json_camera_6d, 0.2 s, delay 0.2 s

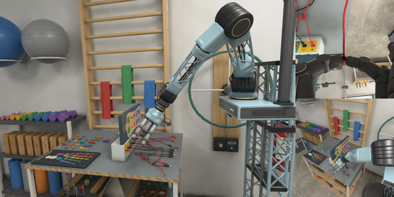R -26 212 1070, -51 85 15, -21 4 -98, 4, tips 0 -16 159, 30 98 175, 0 11 160, -30 96 176. Camera 1394, -4 -99 -15
{"arm": {"position": [-0.026, 0.212, 1.070], "rotation": [0.833, 0.530, -0.161, -0.214, 0.040, -0.976], "gripper": 0.004, "thumb": [0.000, -0.016, 0.159], "index": [0.030, 0.098, 0.175], "middle": [0.000, 0.011, 0.160], "ring": [-0.030, 0.096, 0.176]}}

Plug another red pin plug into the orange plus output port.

{"arm": {"position": [0.006, 0.109, 1.061], "rotation": [0.832, 0.530, -0.163, -0.222, 0.049, -0.974], "gripper": 0.000, "thumb": [0.000, 0.002, 0.147], "index": [0.030, 0.098, 0.176], "middle": [0.000, -0.015, 0.142], "ring": [-0.030, 0.096, 0.176]}}
